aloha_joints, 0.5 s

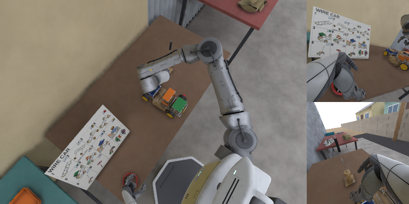R joints 93 62 -108 95 -112 99 16, 614 -431 204, 52 -40 -76, -64 -77 -3, 40, tips 12 12 134, 17 89 136, 7 47 80, -11 43 71. L joints -10 65 -25 137 -139 27 -109, 344 142 93, 0 -77 -64, -100 0 0, 39, tips 12 -13 134, 16 -89 135, 7 -47 80, -11 -43 72. Torso joints 690. Base. Camera 298 92 1204, 21 -31 -93, -81 -59 1
[-0.175, 1.142, -0.445, 2.383, -2.418, 0.465, -1.909, 0.38, 0.012, -0.013, 0.134, 0.016, -0.089, 0.135, 0.007, -0.047, 0.080, -0.011, -0.043, 0.072, 1.625, 1.081, -1.887, 1.654, -1.960, 1.735, 0.277, 0.38, 0.012, 0.012, 0.134, 0.017, 0.089, 0.136, 0.007, 0.047, 0.080, -0.011, 0.043, 0.071, 0.690, 0.000, 0.000, 0.000]

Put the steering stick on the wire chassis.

[-0.174, 1.141, -0.444, 2.384, -2.418, 0.468, -1.908, 0.38, 0.013, -0.013, 0.134, 0.017, -0.089, 0.135, 0.007, -0.047, 0.080, -0.011, -0.044, 0.071, 1.777, 1.356, -1.981, 1.801, -2.173, 1.630, 0.076, 0.39, 0.012, 0.012, 0.134, 0.017, 0.090, 0.136, 0.007, 0.048, 0.079, -0.011, 0.043, 0.072, 0.689, 0.000, 0.000, 0.000]
